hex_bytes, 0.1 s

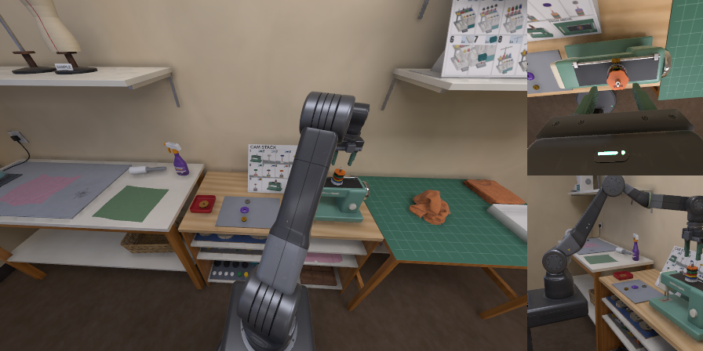R 357 449 672, 0 100 0, 100 0 -6, 63. Base. Camera 776, 0 62 79, 100 0 0

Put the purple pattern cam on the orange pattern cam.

7ED74880B8008008006CC800800800
